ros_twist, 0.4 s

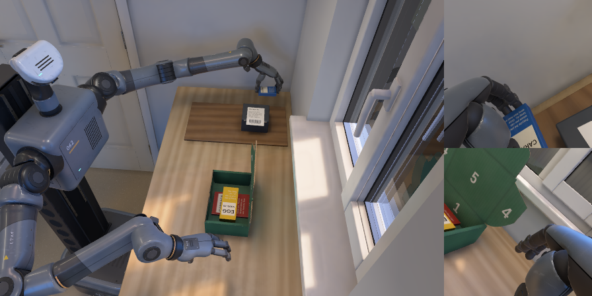R 621 -235 959, 22 11 -97, 86 45 25, 94, tips 17 -8 123, 29 101 125, 6 102 124, -18 102 121. L 678 584 958, 6 -6 -100, -97 -23 -4, 75, tips 17 1 124, 28 -90 125, 6 -91 125, -16 -88 121. Base. Camera 766 -642 1896, -16 65 -74, 97 24 0

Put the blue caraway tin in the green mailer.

right_twist: {linear: {x: 0.000, y: 0.000, z: 0.000}, angular: {x: 0.00, y: 0.00, z: 0.00}}
right_gripper: {position: 0.093}
right_thumb: {thumb_x: 0.000, thumb_y: 0.000, thumb_z: 0.000}
right_index: {index_x: 0.000, index_y: 0.000, index_z: 0.000}
right_middle: {middle_x: 0.000, middle_y: 0.000, middle_z: 0.000}
right_ring: {ring_x: 0.000, ring_y: 0.000, ring_z: 0.000}
left_twist: {linear: {x: -0.026, y: -0.156, z: 0.000}, angular: {x: 0.00, y: 0.00, z: -0.02}}
left_gripper: {position: 0.061}
left_thumb: {thumb_x: 0.000, thumb_y: 0.000, thumb_z: 0.000}
left_index: {index_x: 0.000, index_y: 0.000, index_z: 0.000}
left_middle: {middle_x: 0.000, middle_y: 0.000, middle_z: 0.000}
left_ring: {ring_x: 0.000, ring_y: 0.000, ring_z: 0.000}
cmd_vel: {linear: {x: 0.000, y: 0.000}, angular: {z: 0.000}}
